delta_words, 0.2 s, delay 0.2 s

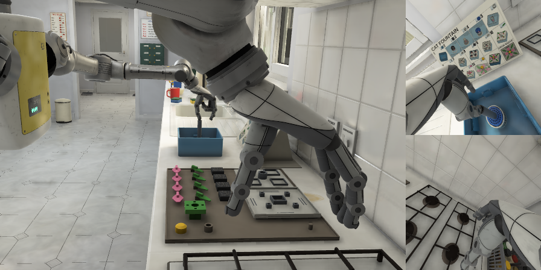R 102 177 375, 0 100 0, 100 0 -5, 104, tips 9 -10 133, 25 112 135, 6 113 135, -11 113 131. L 23 325 1555, -1 100 0, -97 -1 -26, 21, tips 14 -25 134, 17 -77 136, 7 -47 80, -11 -43 71. Base. Camera 479, 1 25 97, 100 -3 0

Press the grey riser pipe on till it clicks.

R right 2 away 3 tipaway 0m500500500 L up 11 away 1 tipaway 0 close 5t501497501i500505500m500500500r500500500 B500500500
